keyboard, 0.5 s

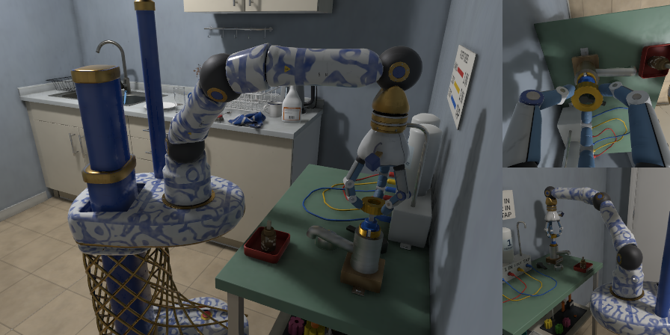R 243 320 593, 0 100 0, -48 -1 88, 41, tips 0 -27 145, 25 15 145, -25 15 146. Base. Camera 501, 0 39 92, 100 -1 0

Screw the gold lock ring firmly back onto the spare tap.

> f19 s1 x15
